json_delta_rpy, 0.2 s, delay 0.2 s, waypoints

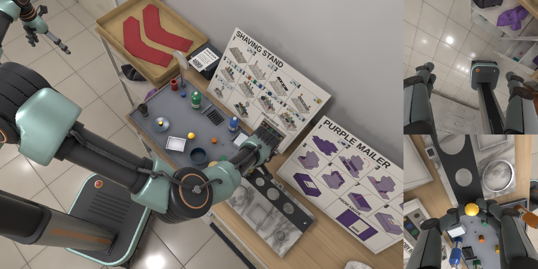R 293 -648 102, 0 0 -100, -76 65 0, 18, tips 0 -18 145, 12 17 147, -12 17 147. L 491 230 189, 0 0 -100, 0 -100 0, 126, tips 0 75 145, 12 -74 147, -12 -74 147. Base. Camera -39 -587 1032, 39 14 -91, 33 -95 0

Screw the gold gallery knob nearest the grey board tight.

{"right": {"position": {"x": -1.5, "y": -0.2, "z": 0.2}, "rotation": {"roll": 0.0, "pitch": 0.2, "yaw": -47.0}, "grip": 0.02, "thumb": {"thumb_x": 0.0, "thumb_y": 26.0, "thumb_z": -13.0}, "index": {"index_x": 0.0, "index_y": -21.0, "index_z": -9.0}, "middle": {"middle_x": 0.0, "middle_y": -19.6, "middle_z": -8.7}}, "left": {"position": {"x": 0.0, "y": 0.1, "z": 0.1}, "rotation": {"roll": -0.1, "pitch": -0.1, "yaw": 0.0}}, "base": {"forward": 0.1, "left": 0.1, "turn_left": 0.0}}
